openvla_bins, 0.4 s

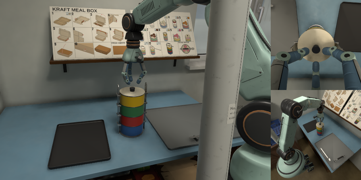R -13 -44 854, -2 94 35, -98 -9 19, 36, tips 0 -26 147, 23 13 146, -22 13 146. Base. Camera 545, 3 -93 -37

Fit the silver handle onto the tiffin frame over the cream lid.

129 109 120 128 128 128 66 128 128 128 128 129 129 128 128 128 128 128 128
